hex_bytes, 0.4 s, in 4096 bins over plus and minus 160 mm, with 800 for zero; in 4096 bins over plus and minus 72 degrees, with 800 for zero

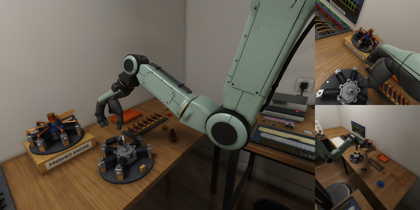R -201 310 582, -4 100 -8, -88 0 48, 57, tips 19 18 148, 30 94 150, 8 94 150, -13 48 80. Base. Camera 475, -2 38 93, 100 5 0

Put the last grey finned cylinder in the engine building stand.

4D4B95AD279C946A10818800800800800800800800800800800800800800800800
